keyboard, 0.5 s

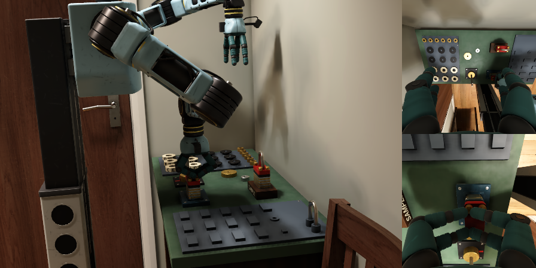R -36 438 1402, 1 100 0, -99 1 -14, 2, tips 19 -9 108, 19 9 108, -19 6 108, -19 -6 108. L 107 112 1635, 0 100 0, 14 0 -99, 112, tips 19 66 131, 19 -66 131, -19 -66 131, -19 66 131. Base. Camera 1305, -1 21 98, 100 5 0

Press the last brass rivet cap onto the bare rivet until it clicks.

R> r6 x2
